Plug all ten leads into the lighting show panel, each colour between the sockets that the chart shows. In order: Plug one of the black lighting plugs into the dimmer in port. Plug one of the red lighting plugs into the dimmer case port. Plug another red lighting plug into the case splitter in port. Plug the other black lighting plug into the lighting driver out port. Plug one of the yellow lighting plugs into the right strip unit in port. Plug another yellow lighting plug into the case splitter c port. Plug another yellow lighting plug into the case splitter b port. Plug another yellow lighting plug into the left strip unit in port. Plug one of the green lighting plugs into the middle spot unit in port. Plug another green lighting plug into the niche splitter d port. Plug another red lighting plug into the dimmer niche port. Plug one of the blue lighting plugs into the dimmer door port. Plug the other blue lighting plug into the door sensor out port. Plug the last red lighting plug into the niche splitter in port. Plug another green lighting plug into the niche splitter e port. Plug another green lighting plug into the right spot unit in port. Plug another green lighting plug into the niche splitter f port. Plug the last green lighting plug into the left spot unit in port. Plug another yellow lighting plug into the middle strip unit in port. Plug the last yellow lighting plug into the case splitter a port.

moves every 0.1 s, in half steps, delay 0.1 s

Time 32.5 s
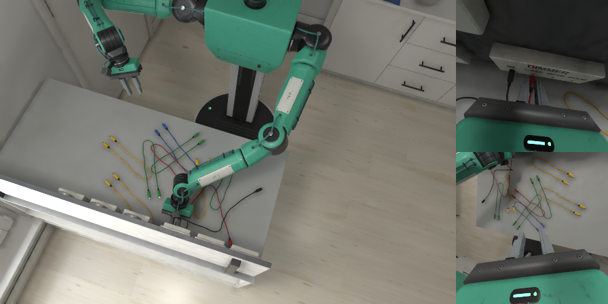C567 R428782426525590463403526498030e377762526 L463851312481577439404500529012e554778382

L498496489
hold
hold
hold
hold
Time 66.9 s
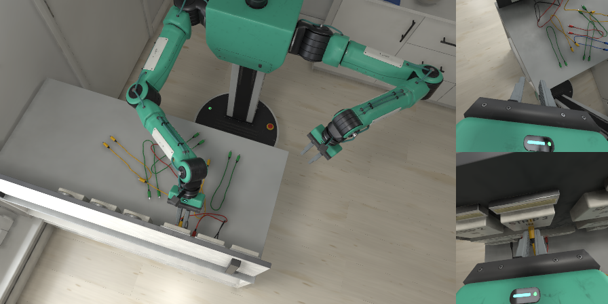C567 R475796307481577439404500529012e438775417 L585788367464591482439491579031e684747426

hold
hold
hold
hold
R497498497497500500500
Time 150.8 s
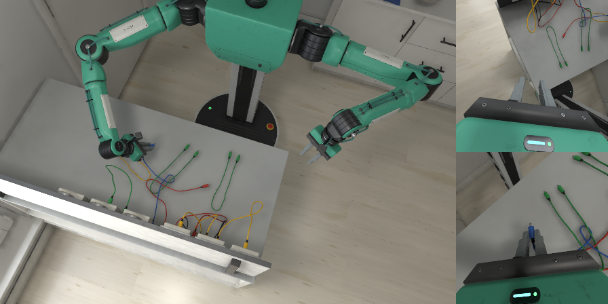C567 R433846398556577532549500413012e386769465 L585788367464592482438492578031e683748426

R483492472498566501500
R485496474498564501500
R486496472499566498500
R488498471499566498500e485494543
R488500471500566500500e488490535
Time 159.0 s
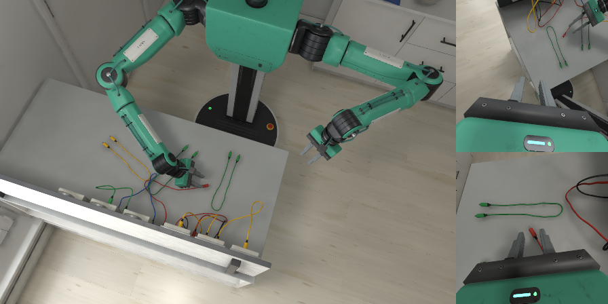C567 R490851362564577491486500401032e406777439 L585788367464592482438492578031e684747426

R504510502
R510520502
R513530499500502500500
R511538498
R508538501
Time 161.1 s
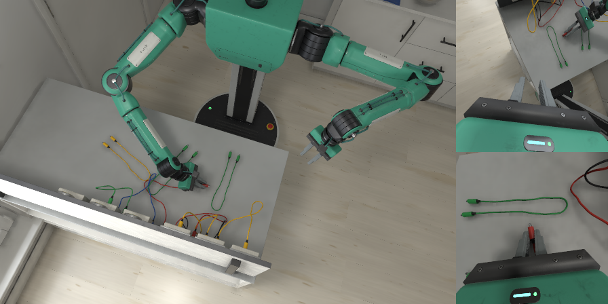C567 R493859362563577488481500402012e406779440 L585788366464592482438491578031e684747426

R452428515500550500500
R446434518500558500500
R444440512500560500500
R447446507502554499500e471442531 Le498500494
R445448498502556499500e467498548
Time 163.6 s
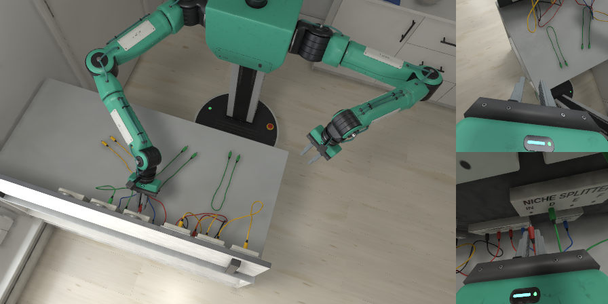C567 R434824327481577439404500529012e401761441 L585788367464592482438492578031e684748426

R491494487
R494498487
R497498487
R495498488
R494498490
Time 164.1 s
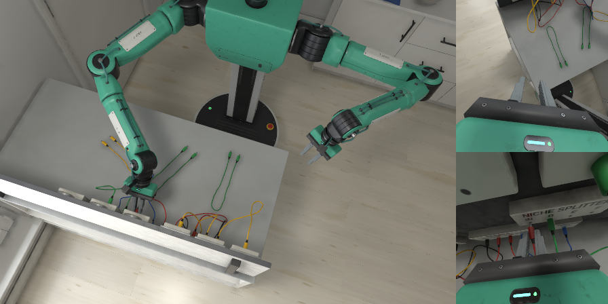C567 R431823322481577439404500529012e403761438 L585788367464592482438492578031e683748426

R495498488
R494498487
R494498487
R495498488
hold
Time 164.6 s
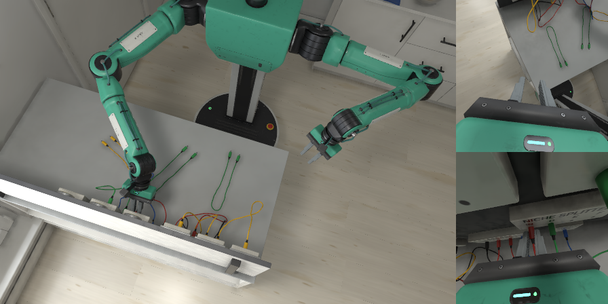C567 R431823320481578440404500529012e405761437 L585788367464592482438492578031e683748426

hold
R499498498
R500498503500500500515
R500498506
hold
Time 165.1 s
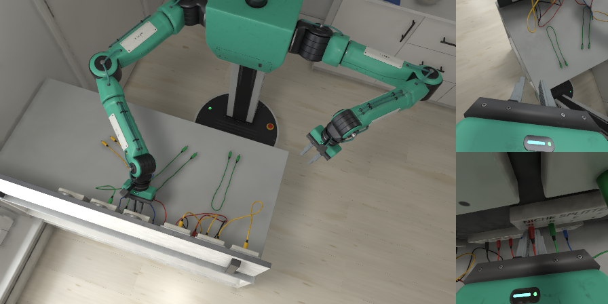C567 R431823320481578440404500530012e405761437 L585788366465592482438492578031e683748426

hold
hold
hold
R500498503
hold
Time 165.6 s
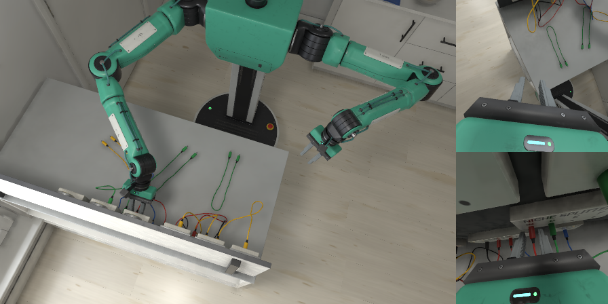C567 R431823320481578440404500529027e404761437 L585788367464592482438492578031e684748426

R500498506
R504494523
R510488542500500500503e482488519
R519484561500498500500e473488529
R526484575500494500500e466490538
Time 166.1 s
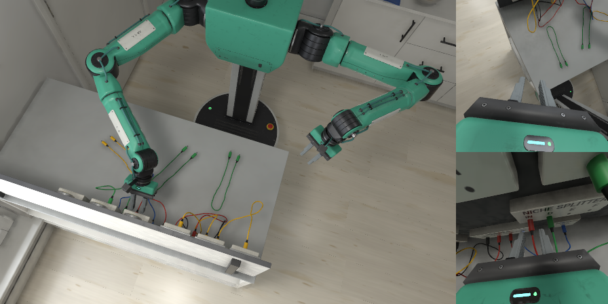C567 R434821328481578440404500529030e400759442 L585788367464592482438492578031e684747426

R536488586500480500500e460492548
R548490588500466500500e458492555
R559498582500452500500e463496554
R564506569502440499503e472498544
R565512555500432497500e478494535
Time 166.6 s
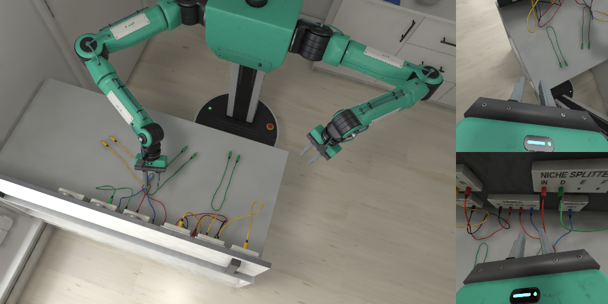C567 R447820349503578437400499495033e390757456 L585788367464592482438492578031e684747426

R561516545499432498500e486492523
R558514539499432498500
R558514539502432499500
R560512538500432500500
R559512536499432498500
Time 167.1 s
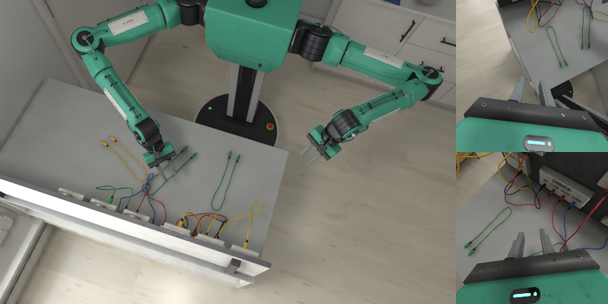C567 R463824360540578451423499437033e388756459 L585788367465592482438492578031e683748426

R559514536499432498500
R557514538499434498500
R557514538500434500500
R558514539500432500500e529536461
R560514538500432500500e537530451
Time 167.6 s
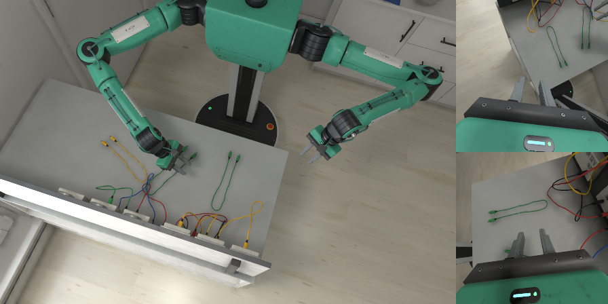C567 R479829370561577484474500403033e392766453 L585788367465592482438492578031e683748426

R560514538499432498500e541532450
R557514538499434498500e549526444
R556514539500434500500
R556516539500434500500
R557516538500434500500
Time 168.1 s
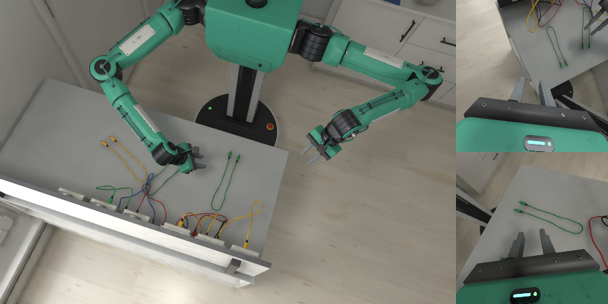C567 R495833379560577523536500407033e405773439 L585788367465592482438492578031e683748426

R557514538500434500500e574508435
R557514538500434500500
R557514538500434500500
R556518539500434500500
R554524537500436500500e592510451
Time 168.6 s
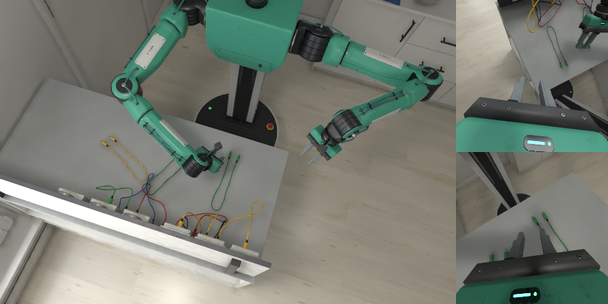C567 R511838389535577554584500446033e426776423 L585788367464592482438492578031e683748426

R552530534500440500500e591508458
R541540528500452500500
R527548522500466500500
R512544514498484501500
R502534506
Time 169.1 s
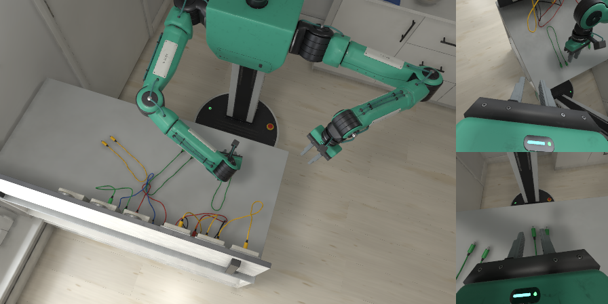C567 R521849395512576563598500482033e444781417 L585788367464592482438491578031e683748425

R498518501
hold
hold
hold
R498508510500498500497
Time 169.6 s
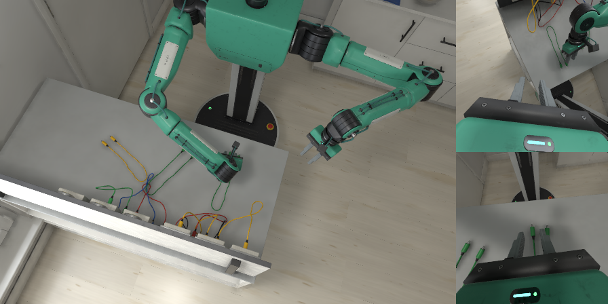C567 R521851395512577563598500481033e445782417 L585788367464592482438492578031e683748426

R498520515
R500532518e504514505
R500536516500500497500e508518503
R499536511
R498534507
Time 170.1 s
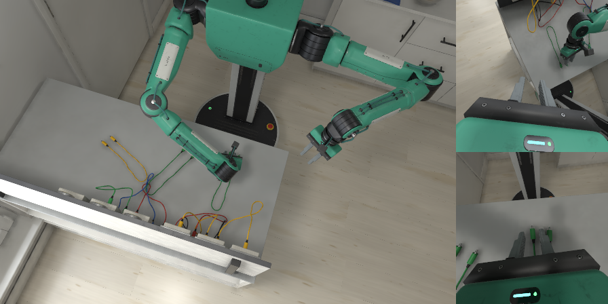C567 R521860398512576564598500482030e445787418 L585788367464592482438492578031e683747426

R500526503
R500518503
R500508503
hold
R500502503498500501470
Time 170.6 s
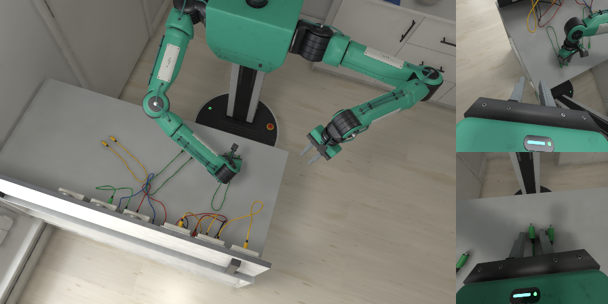C567 R521864399512576564598500482030e447789419 L585788367464592482438492578031e683747426

hold
hold
hold
hold
R494502502500500500500
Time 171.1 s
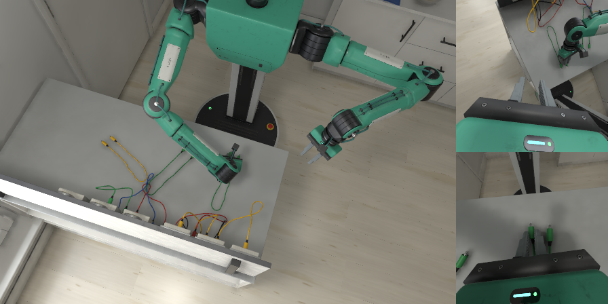C567 R521864398512577563598500482011e447789418 L585788367464592482438492578031e683747425

hold
R495502504
hold
R493490504
R490470504500502500500
R482450500500512500500e464472502
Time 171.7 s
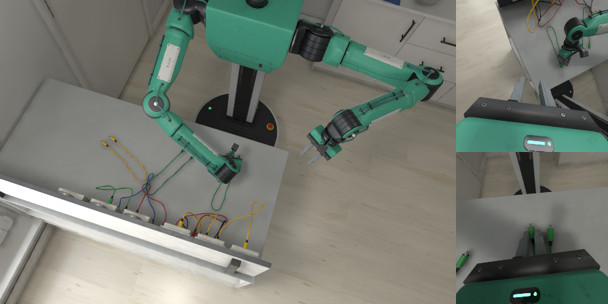C567 R520863399512576563598500482011e445788419 L585788367464592482438491578031e683747425

R462440499500528500500e434466513
R441438496502540499500e407468531
R425436494502550499500e392470547
R417438493502558499500e386470561
R414442493500560500500e391470570
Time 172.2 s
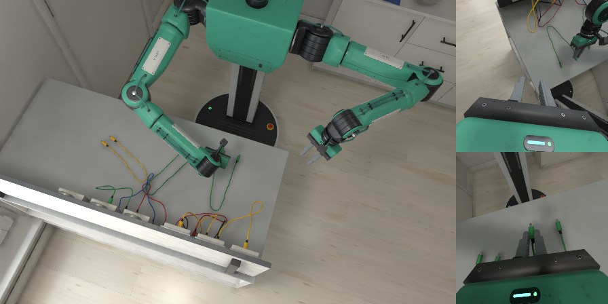C567 R506847397532577556587500450011e419779429 L585788367464592482438491578031e683748425

R413444492500560500500e397468577
R413444492502560499500
R411446493502560499500
R408448493500562500500
R406450493500562500500e428466600
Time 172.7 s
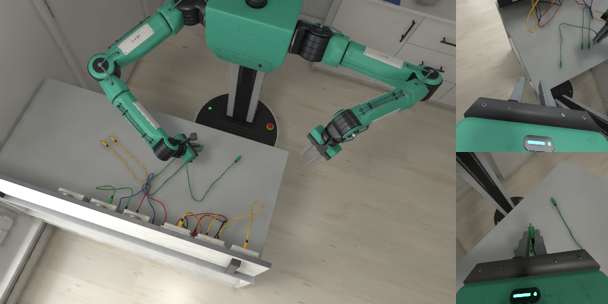C567 R482832394558576529545500411011e393770453 L585788367464592482438491578031e684748426

R403454492500562500500e440466598
R400460492500562500500e450470597
R397466492500564500500e457478602
R396472493500564500500e466476597
R391478495500562500500
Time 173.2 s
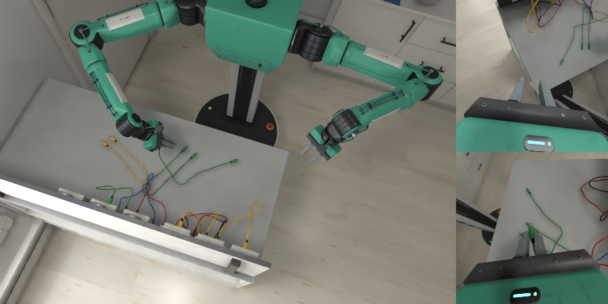C567 R455821391564576492487500401011e379762481 L585788367464592482438492578031e683748426

R387482493500562500500
R387486493500562500500
R386490491500564500500
R389492489500566500500e493482562
R392494483500568500500
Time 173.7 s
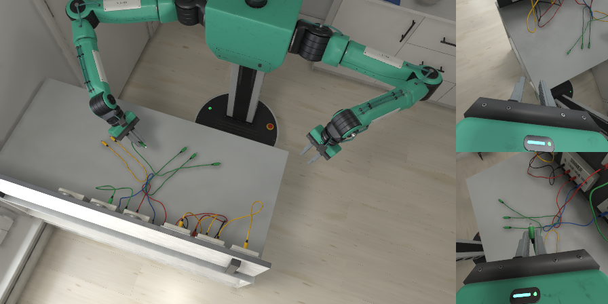C567 R425818389549576457434500425011e375758503 L585788367465592482438492578031e683748426

R398494478498568501500
R411500469500568503500
R428504457501568502500
R440510441500568500500
R448514423500566500500
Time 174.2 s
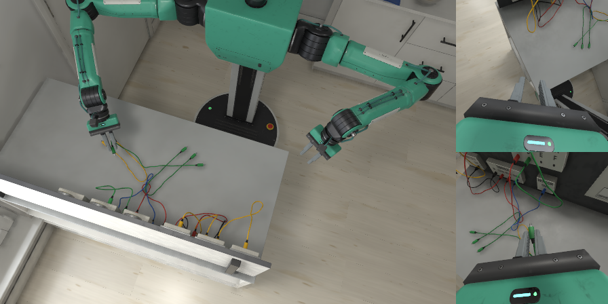C567 R402818381518576438404501473011e375757505 L585788367465592482438492578031e683748425

R456512408500558503500
R464510399500546503500e520506384
R484510397501534502500e527506383
R511510400501524502500e534508385
R541510410500516503500
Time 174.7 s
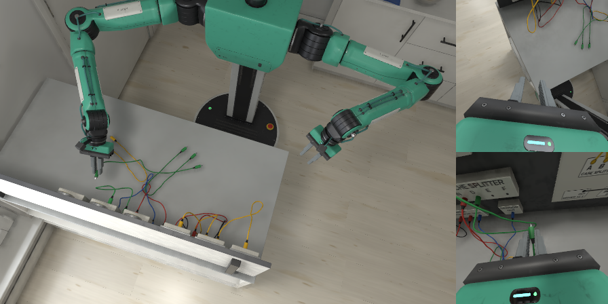C567 R391821357487577437402501521011e379758480 L584788367465592482438492578031e683747425

R567508422498510501500
R577508440
R574508456
R559506470e529506451
R544504480e524502460
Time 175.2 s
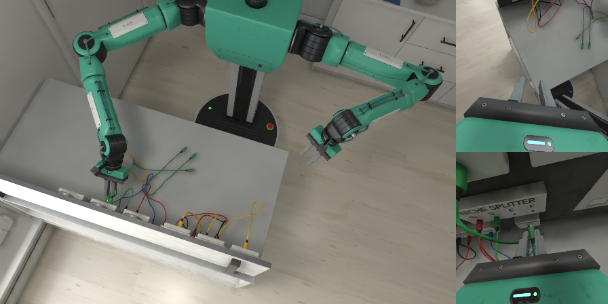C567 R408824337481576438404500529011e390762456 L585788367465592482438492578031e684748426

R528500486e517500471
R513500497
R504498502500500500500
hold
hold
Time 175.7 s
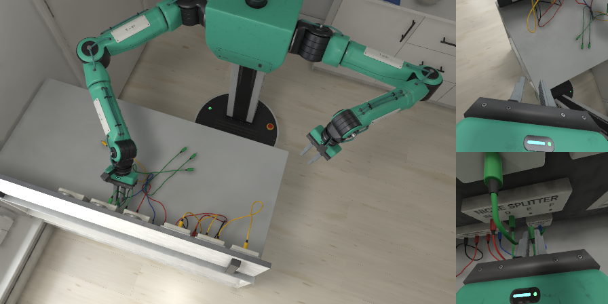C567 R413825334481576438404500529011e392762453 L585788367464592482438492578031e684748426

R493490495
R488484489
R490488485
R491494484
R494496484
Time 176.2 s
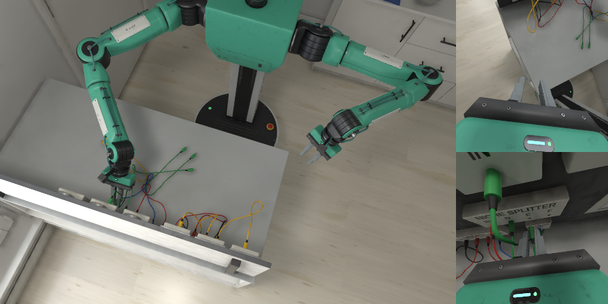C567 R411823331481576438404500529011e393762451 L585788367465592482438492578031e683748426

R495496486
R497496487
R495496488
R494496487
R494496484
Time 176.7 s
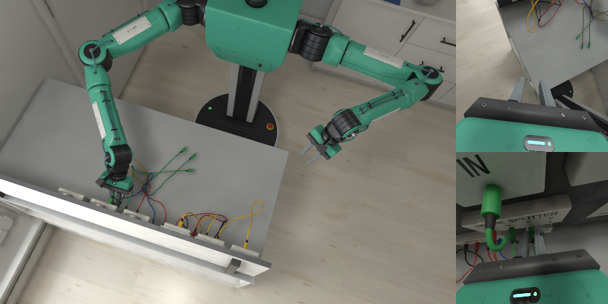C567 R410823328482576438404500529011e394762449 L585788367464592482438492578031e683748426

R494496484
R494496487
hold
hold
hold
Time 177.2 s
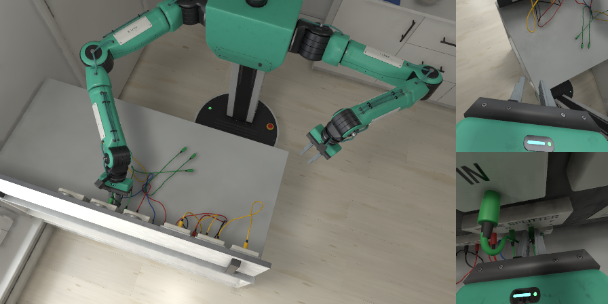C567 R410823327482576438404501529011e395762448 L585788367464592482438492578031e683748425

R497498497
R500498503500500500515
R501498504
hold
R501496504
R502496509
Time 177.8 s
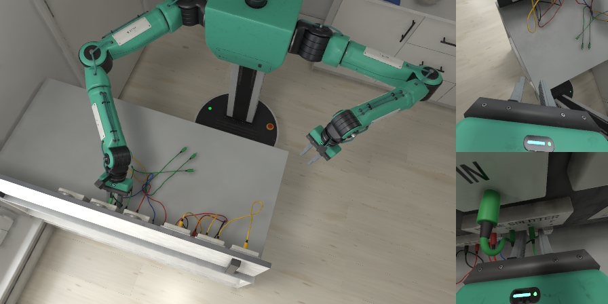C567 R410823327482576438404501528026e394762449 L585788366465592482438492578031e684748426

R507494523
R513492542e483490526
R519490564500500500503e473486539
R522490579
R527488591500498500500
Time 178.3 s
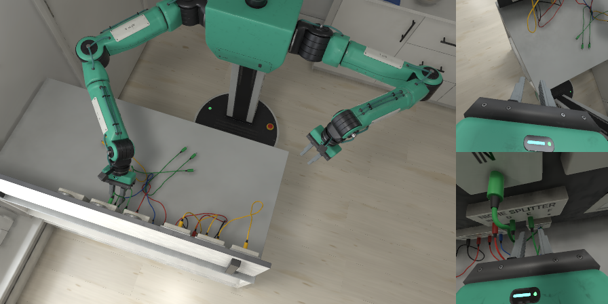C567 R413821337482576438404500529029e388760458 L585788367464592482438491578031e684748426

R533488598502496499500
R542492602502486499500e469494567
R551496597502474499500e472490568
R561506585500458500503e476494564
R568516571500444500500
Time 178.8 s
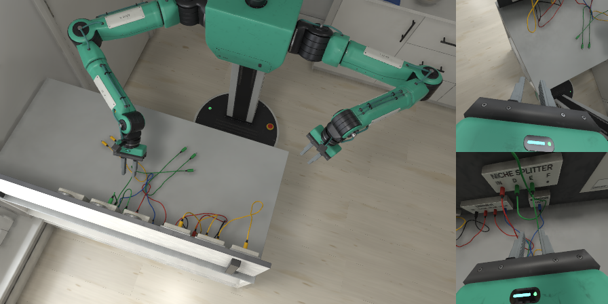C567 R424819362491576436401501515029e380759476 L585788367464592482438492578031e683748426

R568522550502436499500
R565524528502432499500
R563526517500430500500
R561526515500432500500
R561524515500432500500
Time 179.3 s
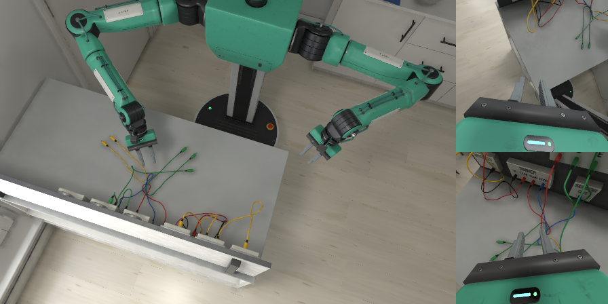C567 R442826372528577442410500456032e379758479 L585788367465592482438492578031e683747426

R561524515499432498500
R561524515499432498500
R561526515500432500500e522534449
R561526515500432500500e526532442
R561528515499432498500
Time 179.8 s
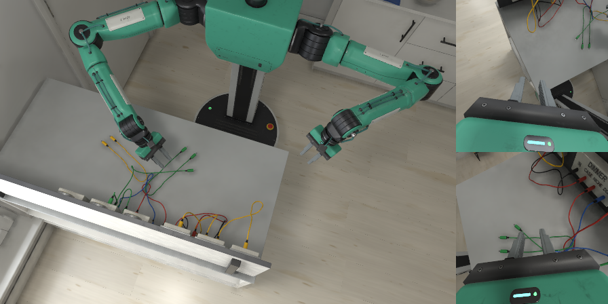C567 R458833376557577470453501412032e384765468 L585788367465592482438492578031e683748426

R560532517499434498500
R556540515498438501500
R545548511498450501500
R529552509500466500500e535530455
R514546507500482500500
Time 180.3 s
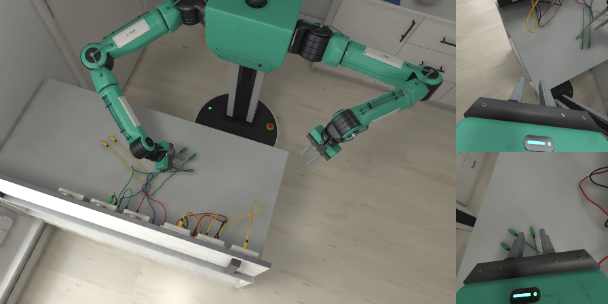C567 R472845379564576504506500400032e394776453 L585788367465592482438492578031e683748426

R503534503
R498520504
hold
hold
hold
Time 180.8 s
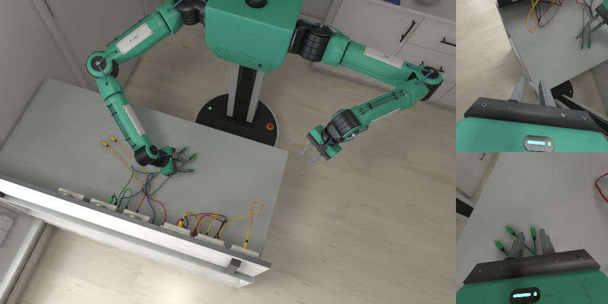C567 R473851379564577507511500401032e396778452 L585788367464592482438492578031e684748426

R505510503498502501497
R511522504
R514532504
R511536504499502498500
R507538505e512518492
